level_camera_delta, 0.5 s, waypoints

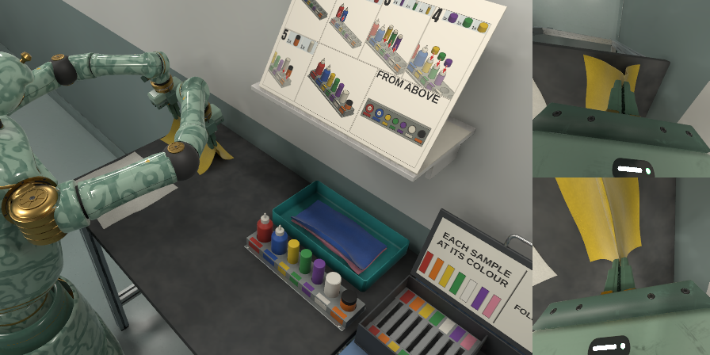R -169 873 1156, 17 97 15, 75 -23 62, 2. L -305 873 1323, 17 97 15, 75 -23 62, 2. Base. Camera 962, 0 66 75, 100 0 0

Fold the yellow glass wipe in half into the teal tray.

R500455500514500483498 L500455500514499483498 B500501500
